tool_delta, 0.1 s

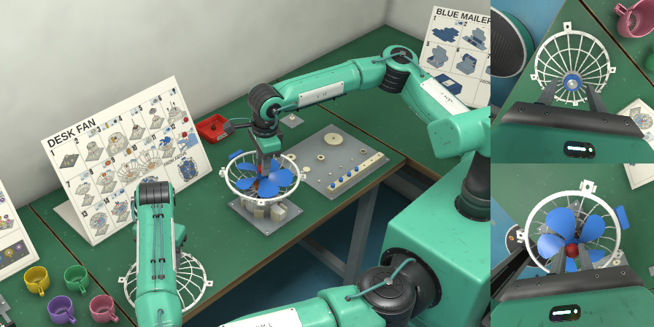R 61 1025 1168, 0 100 0, -34 0 94, 25. L -178 1088 900, 0 100 1, -95 0 31, 58. Base. Camera 1168, 1 65 76, 100 -1 0

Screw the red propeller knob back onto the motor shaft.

R499500500499500542475 L500500500 B500500500
